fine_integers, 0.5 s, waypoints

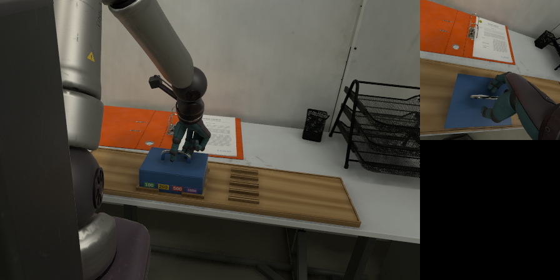R 523 -133 97, -10 29 -95, 84 -48 -23, 44, tips 15 21 124, 21 81 125, 6 78 124, -10 40 66, -22 39 60. Base. Camera -276 -153 538, 90 -7 -44, -3 -100 8
52318,-13338,9715,-24718,-13899,-852,4375,1478,2078,12416,2095,8145,12450,649,7760,12445,-987,4031,6559,-2167,3902,5983,0,0,0

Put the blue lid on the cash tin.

52465,-13731,14630,-24750,-13914,-884,3851,1477,2154,12484,2395,7345,12550,652,7351,12528,-1006,4009,6521,-2146,3904,6001,-4,-40,-1
